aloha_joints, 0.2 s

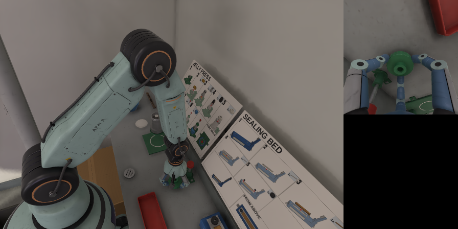R joints 1 36 129 3 7 -115, 345 -6 787, 0 0 -100, -36 93 0, 54, tips 0 -36 146, 29 17 146, -30 17 146. Torso joints 285. Base. Camera 104 -390 1571, 38 65 -66, 87 -49 1
[0.019, 0.633, 2.252, 0.045, 0.129, -2.004, 0.38, 0.000, -0.036, 0.146, 0.029, 0.017, 0.146, -0.030, 0.017, 0.146, 0.285, 0.000, 0.000, 0.000]

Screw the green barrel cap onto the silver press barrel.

[-0.028, 0.555, 2.261, -0.003, 0.199, -2.029, 0.28, 0.000, -0.018, 0.140, 0.007, 0.004, 0.137, -0.007, 0.004, 0.137, 0.285, 0.000, 0.000, 0.000]
